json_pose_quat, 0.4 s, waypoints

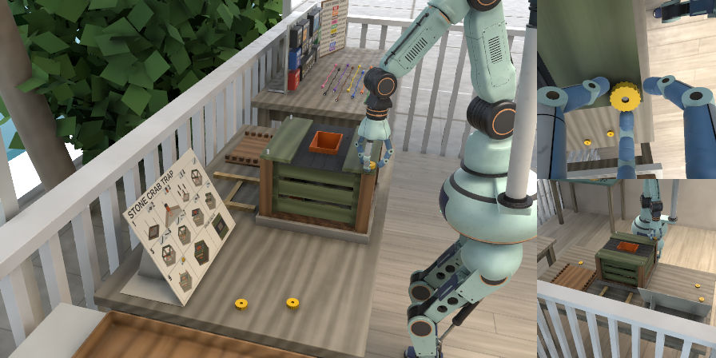R 312 159 275, -1 0 -100, -77 64 1, 43, tips 0 -30 147, 25 15 146, -25 15 147. Base. Camera 248 1580 951, 23 -85 -47, -96 -27 3
{"arm": {"position": [0.312, 0.159, 0.275], "rotation": [0.005, 0.427, -0.904, -0.001], "gripper": 0.043, "thumb": [0.000, -0.030, 0.147], "index": [0.025, 0.015, 0.146], "middle": [-0.025, 0.015, 0.147]}, "base": [0.000, 0.000, 0.000]}

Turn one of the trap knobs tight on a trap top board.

{"arm": {"rotation": [0.006, 0.783, -0.622, -0.003], "gripper": 0.013, "thumb": [0.000, -0.017, 0.147], "index": [0.015, 0.009, 0.146], "middle": [-0.014, 0.009, 0.147]}}
